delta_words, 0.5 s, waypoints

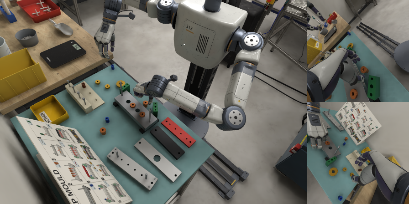R -185 646 791, -1 100 0, -38 0 -92, 40, tips 15 19 124, 24 74 126, 6 75 125, -10 40 66, -21 39 59. L -2 793 632, 0 100 0, 58 0 -82, 50, tips 15 -14 124, 23 -79 125, 6 -79 125, -10 -40 66, -21 -39 60. Base. Camera 1709, 4 79 61, 100 -5 0

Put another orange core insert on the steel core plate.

R right 0 close 1t500500500m500501500r500500500l501500500 L down 11 tipaway 0t500500500i500501500m500500500l500500500 B500500500
